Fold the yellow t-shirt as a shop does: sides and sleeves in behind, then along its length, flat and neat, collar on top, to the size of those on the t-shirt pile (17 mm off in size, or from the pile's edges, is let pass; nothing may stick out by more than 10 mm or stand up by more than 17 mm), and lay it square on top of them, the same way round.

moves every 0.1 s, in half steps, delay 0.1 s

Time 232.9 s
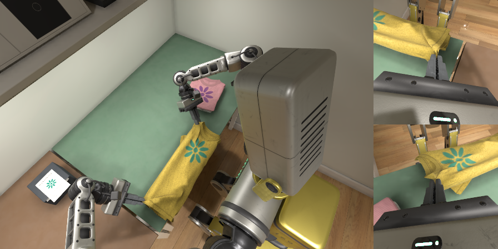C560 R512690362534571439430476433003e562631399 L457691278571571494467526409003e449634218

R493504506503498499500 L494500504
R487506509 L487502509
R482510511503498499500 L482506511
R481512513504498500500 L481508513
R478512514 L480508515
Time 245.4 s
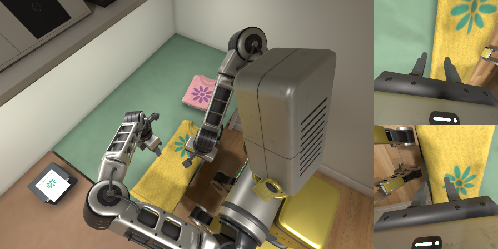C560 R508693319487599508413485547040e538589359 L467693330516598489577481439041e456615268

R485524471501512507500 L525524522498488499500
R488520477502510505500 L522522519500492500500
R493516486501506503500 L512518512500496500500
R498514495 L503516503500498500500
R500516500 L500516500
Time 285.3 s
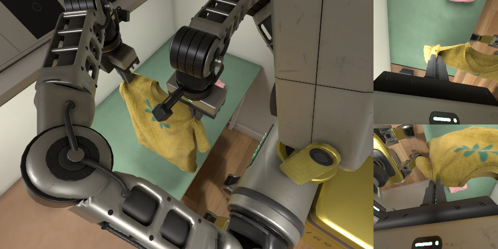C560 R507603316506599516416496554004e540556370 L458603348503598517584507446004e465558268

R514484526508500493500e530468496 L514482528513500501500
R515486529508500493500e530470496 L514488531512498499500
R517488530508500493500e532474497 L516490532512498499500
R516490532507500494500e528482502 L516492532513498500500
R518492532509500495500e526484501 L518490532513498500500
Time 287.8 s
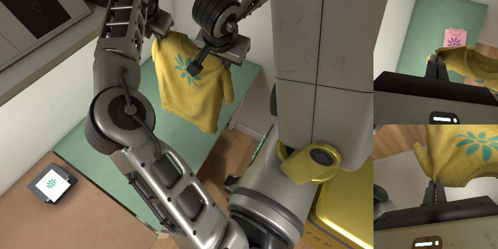C560 R528595353528587542416500555004e571540372 L479596386508585553587519455004e476561286

hold
hold
hold
hold
hold
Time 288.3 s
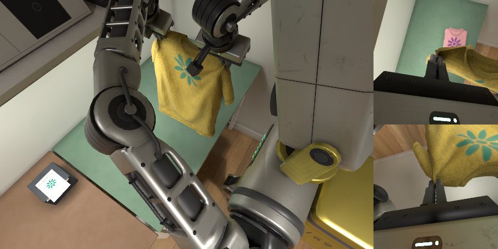C560 R528595353528587542416500555004e571540372 L479596386508585553587519455004e476561286

hold
hold
hold
hold
hold
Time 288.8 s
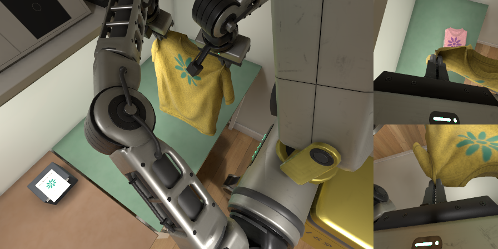C560 R528595353528587542416500555004e571540372 L479596386508585553587519455004e476561285

hold
hold
hold
hold
hold
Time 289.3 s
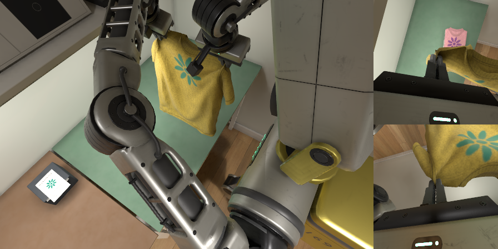C560 R528595353528587542416500555004e571540372 L479596386508585553587519455004e476561285

hold
hold
hold
hold
hold
hold
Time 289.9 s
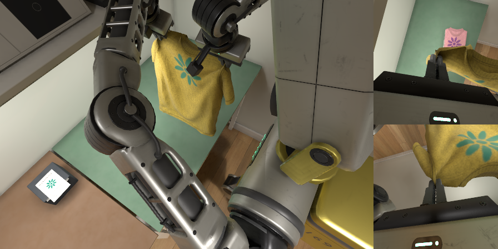C560 R528595353528587542416500555004e571540372 L479596386508585553587519455004e476561285

hold
hold
R504500506503500499500 L501500507503498499500
R505500513505500498500 L504500515505498498500
R505500518506500496500 L507502519507500499500
R506502520506500496500 L507502519507500499500
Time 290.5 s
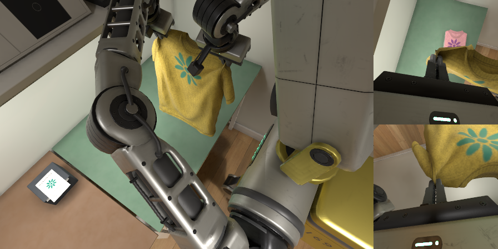C560 R529595356529585544416500555004e572540372 L480596388509583555588520456004e477562286

R506502520507500494500 L506502520510498498500
R508502521507500494500 L508500521510498498500
R506502520507500494500 L506500520510498498500
R507502519506500496500 L506500520510498498500
R505500518506500496500e506496496 L505502518508498497500
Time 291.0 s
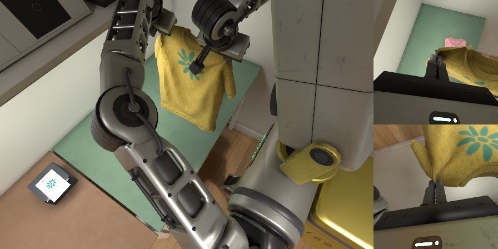C560 R531596361533581549416500555004e572541374 L482596393510578562589522460004e477564288

R505502513506500496500e508490488 L505504513505498498500
R497510501503500499500e499486482 L497512501
R491520487497500501500e490490484 L490520489499500502500
R485526480497500503500 L482524481497500503500
R484526477497500503500 L483526479497500503500
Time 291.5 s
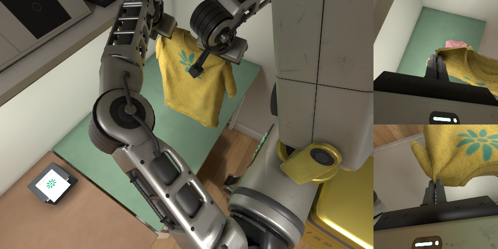C560 R529600361533580550417500555004e571539370 L480600393509577563589522460004e474565286

R484524477495500502500 L484524477495500502500
R483522475494500504500 L483522475494500504500e489492482
R481520474494500504500 L482520472494500504500
R480518471493500506500 L480518471492500503500
R481518469491500505500 L478518470492500503500
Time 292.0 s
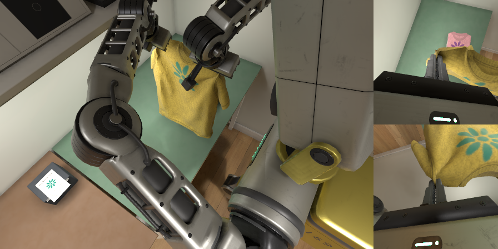C560 R525606354530583546417500555004e564539369 L476606386507581559589522459004e470564282

R481520469491500505500 L479520469491502505500
R479520469491500505500 L479518469489502504500
R479520469491500505500e479500488 L479518469490502502500
R479522469493500506500 L478522470490502502500
R481522469493500506500 L481526469491500505500
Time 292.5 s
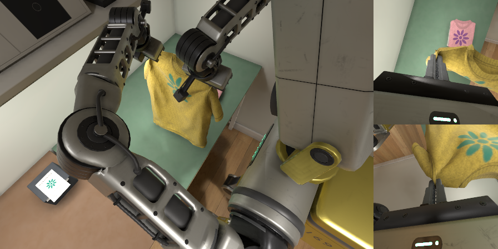C560 R519611345526588540417500555004e558540366 L470611378506585552587521456004e467564277

R480524471491498505500 L480526471491500505500
R482528472491500505500 L482526472492502503500
R482530472491500505500e475516502 L480528471490502502500
R482530472491500505500e474518504 L480530471489500504500
R482530472493500506500 L482530472491500505500
